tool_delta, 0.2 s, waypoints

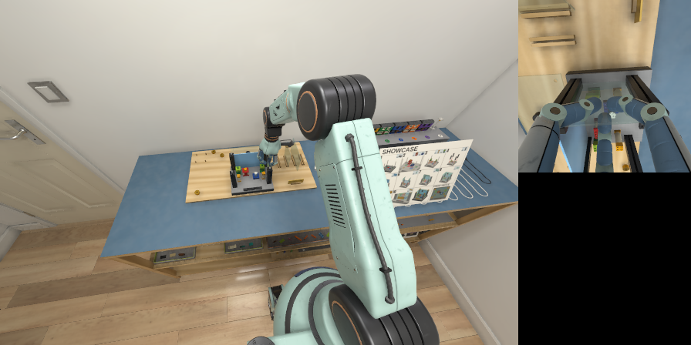R 44 634 541, -5 100 -2, -44 -4 -90, 11, tips 0 -13 146, 11 5 145, -13 7 147. Base. Head -7 53. Camera 764, 0 80 60, 100 0 0

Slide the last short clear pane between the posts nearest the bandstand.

R500500483500500500512t500493501i507505501m495503500 B500500500
